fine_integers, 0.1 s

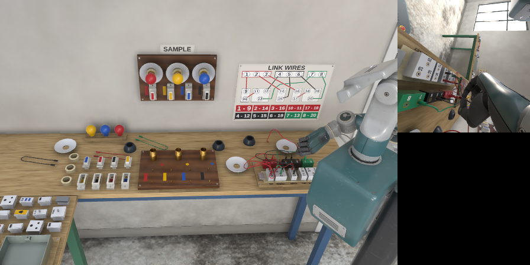R 380 -256 972, 73 27 -63, -34 94 0, 0, tips 17 38 107, 19 53 109, 7 45 62, -10 43 56, -22 42 51. Base. Camera -188 763 1916, 59 -51 -63, -63 -78 3
38042,-25575,97191,-3956,22279,1887,0,1732,3830,10678,1893,5265,10893,686,4540,6215,-979,4310,5580,-2175,4209,5062,0,0,0

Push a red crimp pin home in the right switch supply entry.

35619,-25177,94462,-3705,21593,1890,0,1944,5379,9724,2237,3719,9813,687,4538,6224,-1013,4349,5533,-2188,4247,4987,10,0,1
